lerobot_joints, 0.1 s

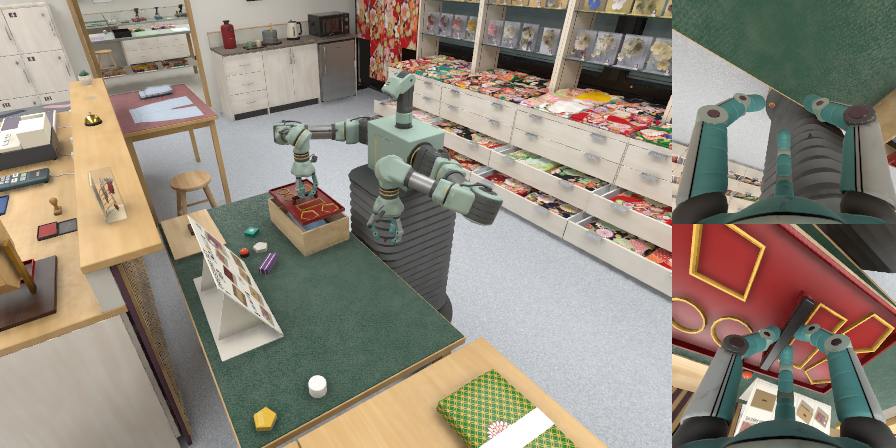R joints 90 32 -73 118 -130 132 126, 412 -121 174, 0 0 -100, -4 100 0, 19, tips 0 -13 148, 16 12 149, -15 12 148. L joints 108 72 -86 132 -117 127 -11, 330 331 200, 0 1 -100, 89 -46 0, 50, tips 0 33 146, 28 -17 147, -29 -16 146. Torso joints 303. Base. Camera 998 1226 972, -39 -74 -55, -87 49 -4
{"right_j1.pos": 90.2, "right_j2.pos": 32.5, "right_j3.pos": -73.2, "right_j4.pos": 118.3, "right_j5.pos": -130.2, "right_j6.pos": 132.1, "right_j7.pos": 126.4, "right_grip.pos": 13, "right_thumb_x.pos": 0.0, "right_thumb_y.pos": -13.2, "right_thumb_z.pos": 148.5, "right_index_x.pos": 15.6, "right_index_y.pos": 11.8, "right_index_z.pos": 148.7, "right_middle_x.pos": -15.0, "right_middle_y.pos": 12.1, "right_middle_z.pos": 148.2, "left_j1.pos": 107.9, "left_j2.pos": 72.0, "left_j3.pos": -86.1, "left_j4.pos": 132.2, "left_j5.pos": -117.3, "left_j6.pos": 127.3, "left_j7.pos": -10.5, "left_grip.pos": 35, "left_thumb_x.pos": 0.0, "left_thumb_y.pos": 33.2, "left_thumb_z.pos": 146.5, "left_index_x.pos": 28.4, "left_index_y.pos": -16.6, "left_index_z.pos": 146.6, "left_middle_x.pos": -28.5, "left_middle_y.pos": -16.4, "left_middle_z.pos": 146.3, "t1.pos": 303.1, "forward.pos": 0.0, "left.pos": 0.0, "turn_left.pos": 0.0}

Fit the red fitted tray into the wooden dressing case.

{"right_j1.pos": 87.3, "right_j2.pos": 32.9, "right_j3.pos": -73.4, "right_j4.pos": 119.1, "right_j5.pos": -131.3, "right_j6.pos": 130.3, "right_j7.pos": 127.2, "right_grip.pos": 2, "right_thumb_x.pos": 0.0, "right_thumb_y.pos": -0.6, "right_thumb_z.pos": 142.8, "right_index_x.pos": 14.0, "right_index_y.pos": 4.2, "right_index_z.pos": 147.0, "right_middle_x.pos": -12.7, "right_middle_y.pos": 4.1, "right_middle_z.pos": 146.0, "left_j1.pos": 107.9, "left_j2.pos": 72.0, "left_j3.pos": -86.1, "left_j4.pos": 132.2, "left_j5.pos": -117.3, "left_j6.pos": 127.3, "left_j7.pos": -10.5, "left_grip.pos": 35, "left_thumb_x.pos": 0.0, "left_thumb_y.pos": 33.9, "left_thumb_z.pos": 146.4, "left_index_x.pos": 28.3, "left_index_y.pos": -16.7, "left_index_z.pos": 146.6, "left_middle_x.pos": -29.4, "left_middle_y.pos": -16.8, "left_middle_z.pos": 146.6, "t1.pos": 303.1, "forward.pos": 0.0, "left.pos": -0.1, "turn_left.pos": 0.0}
